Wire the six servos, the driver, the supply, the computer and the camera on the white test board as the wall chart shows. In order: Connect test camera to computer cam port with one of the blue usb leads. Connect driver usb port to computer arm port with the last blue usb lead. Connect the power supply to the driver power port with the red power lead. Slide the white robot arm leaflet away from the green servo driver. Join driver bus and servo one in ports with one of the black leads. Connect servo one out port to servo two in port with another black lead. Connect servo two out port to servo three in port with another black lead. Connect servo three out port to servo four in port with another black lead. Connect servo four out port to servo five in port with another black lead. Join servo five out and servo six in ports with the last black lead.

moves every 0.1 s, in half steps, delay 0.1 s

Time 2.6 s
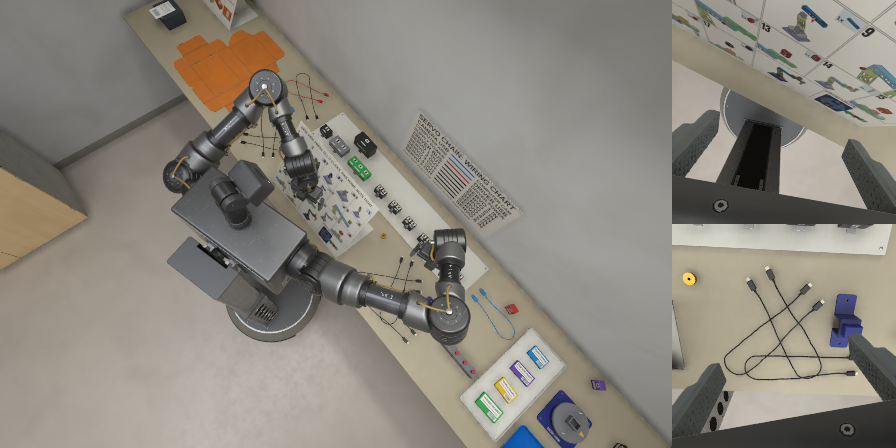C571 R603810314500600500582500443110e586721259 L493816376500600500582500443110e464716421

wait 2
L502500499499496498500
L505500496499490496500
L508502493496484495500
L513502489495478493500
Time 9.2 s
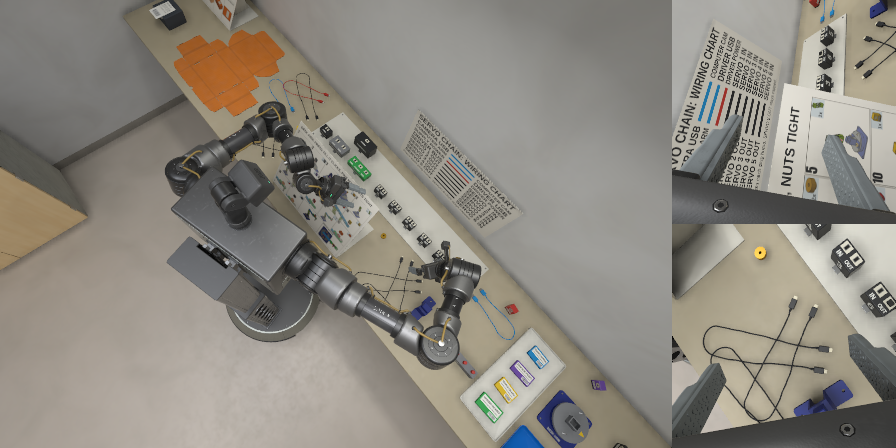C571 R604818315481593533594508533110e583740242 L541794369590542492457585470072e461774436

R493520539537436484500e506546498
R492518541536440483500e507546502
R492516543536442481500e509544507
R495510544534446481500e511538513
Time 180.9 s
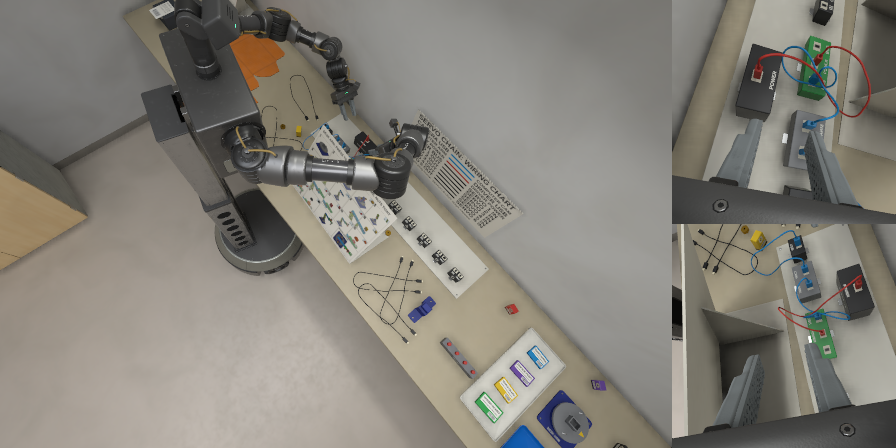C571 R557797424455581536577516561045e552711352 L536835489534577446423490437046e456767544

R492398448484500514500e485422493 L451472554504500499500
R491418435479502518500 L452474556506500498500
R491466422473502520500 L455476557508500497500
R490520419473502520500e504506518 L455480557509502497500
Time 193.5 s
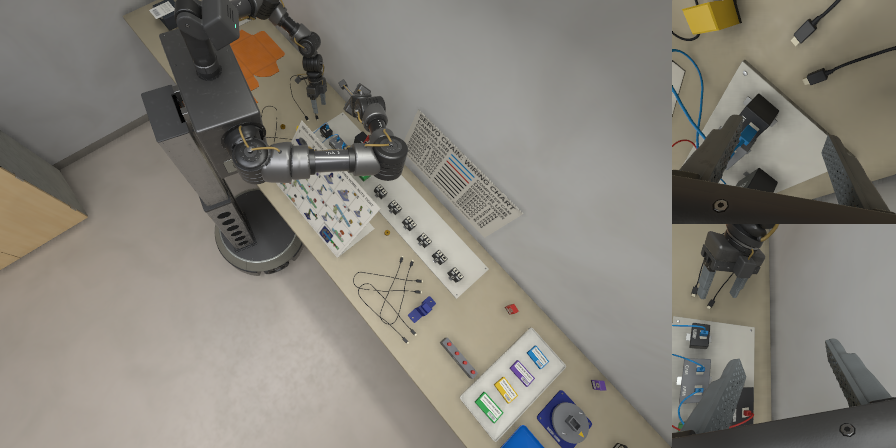C571 R535789480495567574550437560072e552721371 L502855512517591461547527584072e444755559

R475498526513496489500 L490512508508536487500
R475498526513498489500 L490512508510536486500
R473496527515498488500 L490512508509536488500
R471498525514498486500 L492510507509536488500
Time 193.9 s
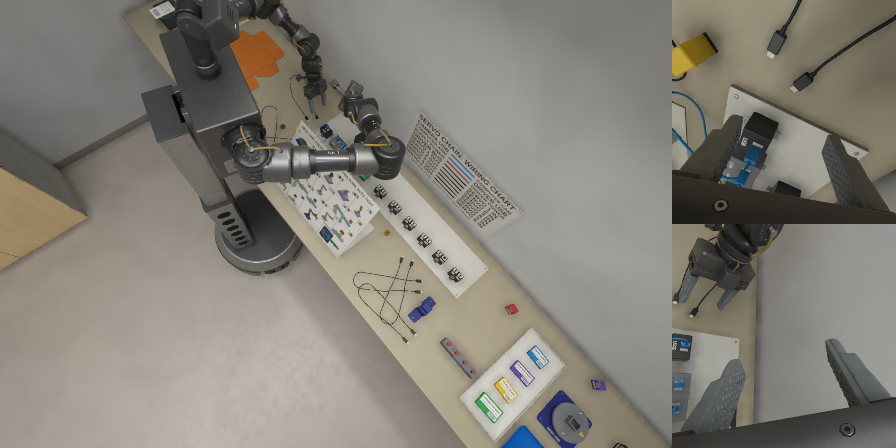C571 R530788486499560580542428555072e552725373 L501858514515592463569517571072e445755559

R473496525512498487500 L492512507509536488500
R471496525513498489500 L493512509509538488500
R471496525513498489500 L493510511509536488500
R475500520511498490500e495522515 L493510509507532491500
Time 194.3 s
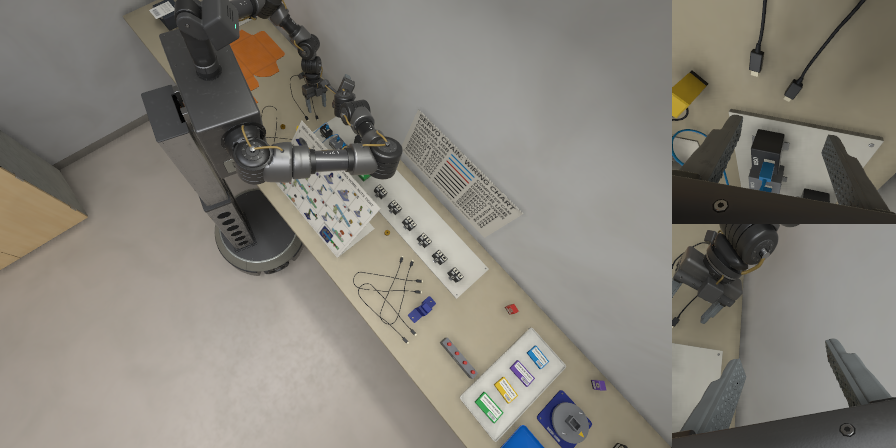C571 R524788491502553585535420549072e551731377 L499860516513593464586507551072e446754558

R480498516509498490500 L492508507505526492500
R485498512508498493500 L493506505504520494500
R490500508 L497504503503512497500
R495500504 L501502502501506497500
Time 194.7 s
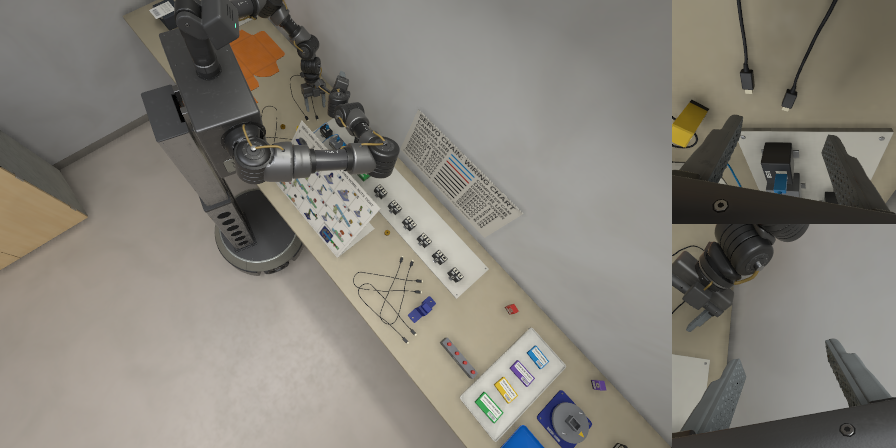C571 R520787494504547588529415544072e550735379 L498861517512593466593501536072e447753558

L500500500
hold
hold
hold
L502508495500502500460
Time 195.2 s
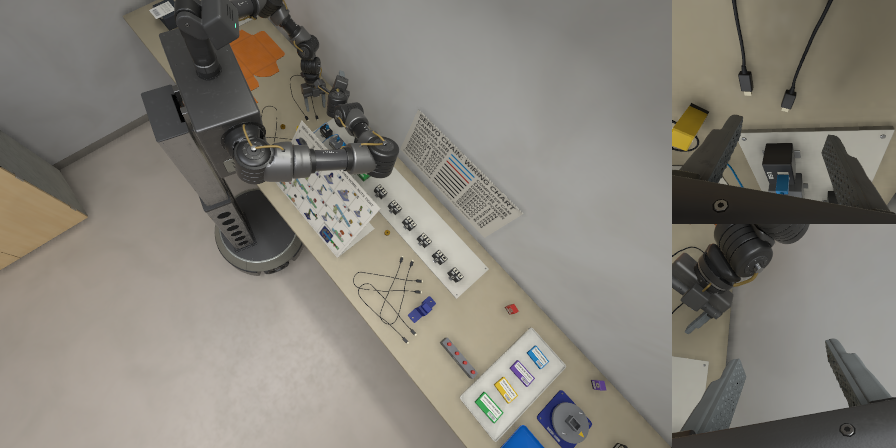C571 R520787495504547588529415544072e550736380 L498862517512593466594500534072e447753558

L505518490502502499460
L505528485503504501460
L505532485501504502472
L506534487500504500500
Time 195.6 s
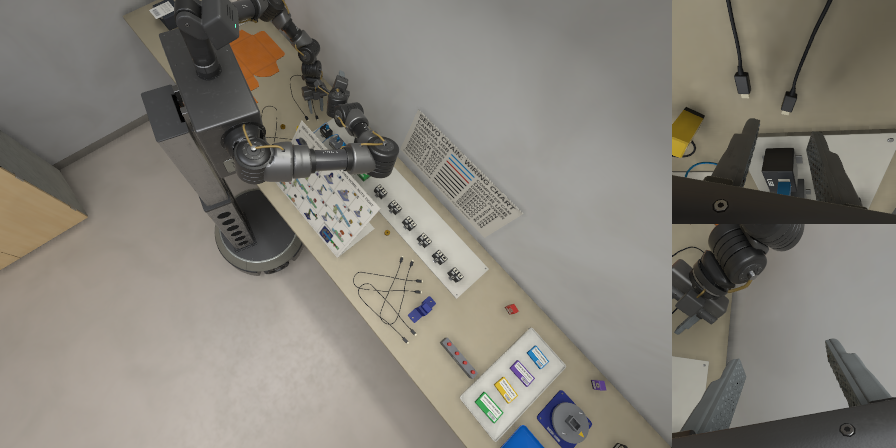C571 R520787494504547588529415544072e550736380 L498866515511594467595500532036e449755556

L505536490500504500500
L504534492500504500500
L504532494
L501528496
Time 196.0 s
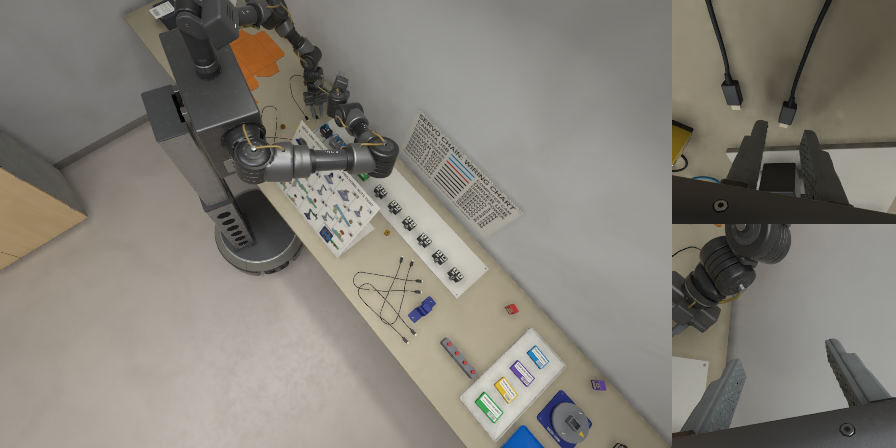C571 R520787494504547588529415544072e550736380 L500873513510593466596500530030e452760551

L499524498
L500516500
L499510498
L500504500
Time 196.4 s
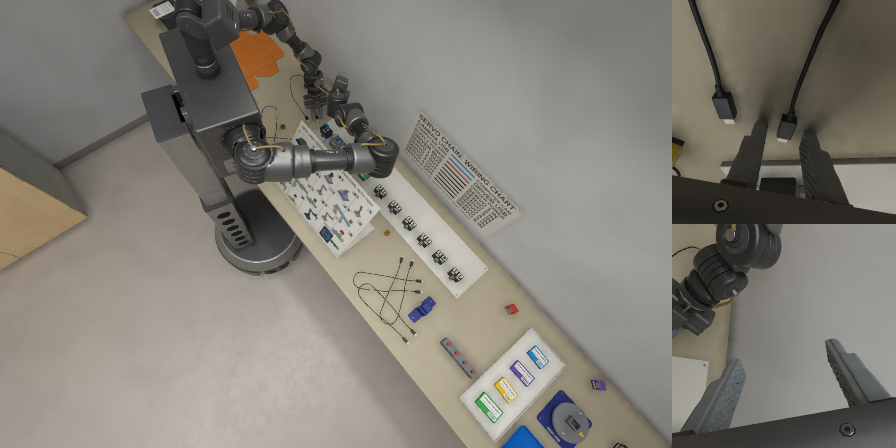C571 R520787494504547588529415544072e550736380 L500877513510593466596500529030e453764548

hold
L500502500500502500470
hold
hold
hold
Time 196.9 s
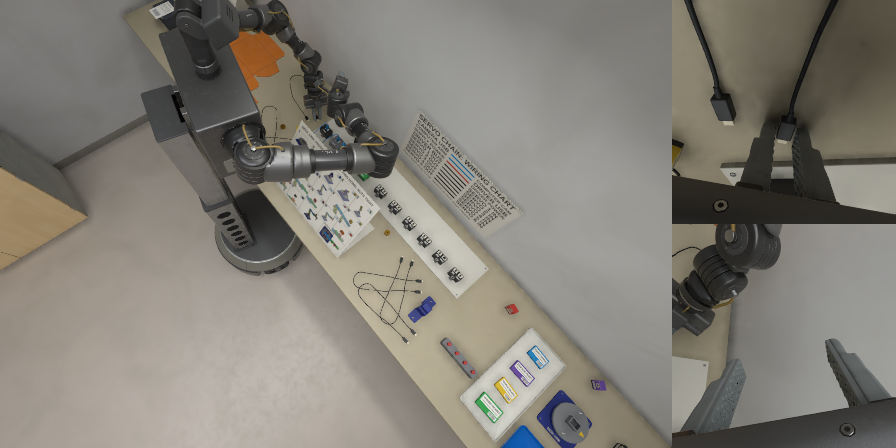C571 R520787494504547588529415544072e550736380 L500877513510593466596500529013e453764548

hold
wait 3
R499500503 L500476500498496501500
L500450500496492501500
R498502505502500499500 L502424499490484502500
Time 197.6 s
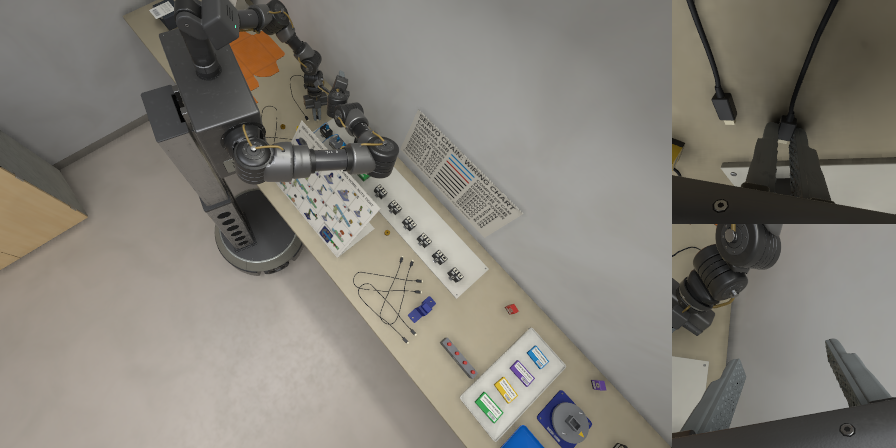C571 R520787494504547588529415544072e550736380 L499876513510593466596501529012e453763549

R494502506 L499416498482476502500
R494502506 L499416498478470504500
R495502508 L502424499476468504500e457468539
R496504508 L501432497477468506500e461470533
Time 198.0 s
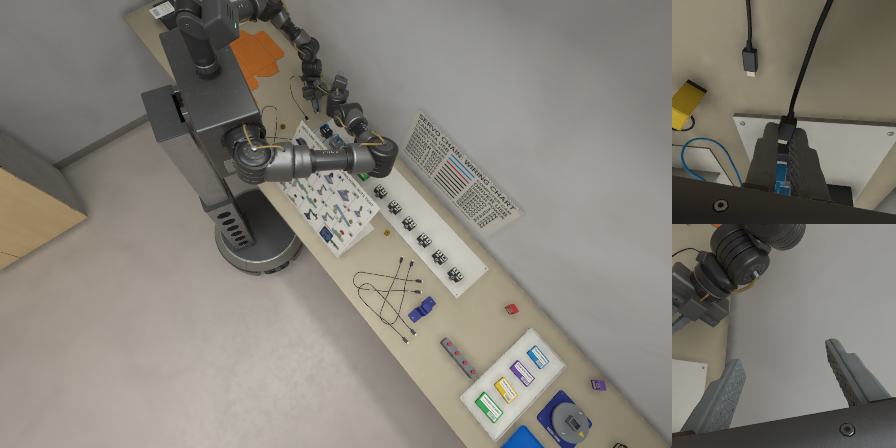C571 R519788496504546589529415543072e549737381 L500860513515590458590505544012e446755558

R496504508 L502438499477468506500
R496502506 L502440499477468506500
R494502506 L499442498477468506500
R494502506 L499444498477470506500
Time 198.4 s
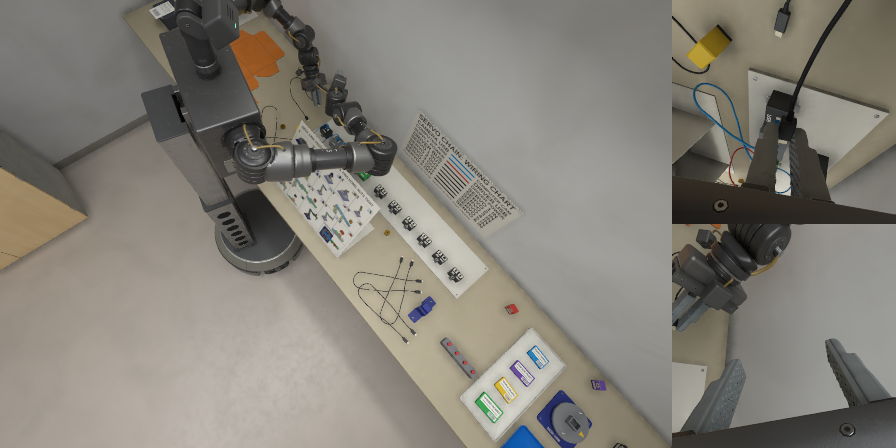C571 R518789497504546589529415543072e549738383 L500847513522583449577517561012e438750564

R494502506 L502448499477470506500
R496502506 L504450501475470507500
R496504506 L505452502476470509500
R496504506 L504452501476470509500
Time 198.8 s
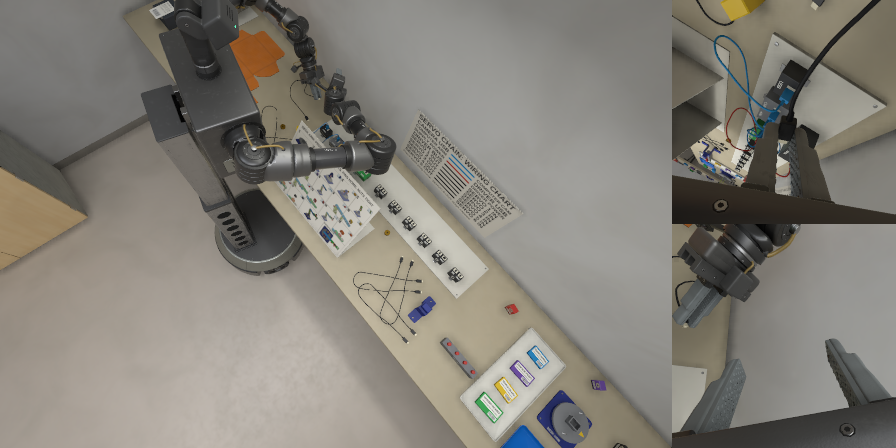C571 R517789499504546589529415543072e548739384 L500836513530575442561532572012e429748568

R494502506 L504456501477470508500
R494502506 L503458503477470508500
R496502506 L506458504477470508500
R496502506 L505460502476470509500
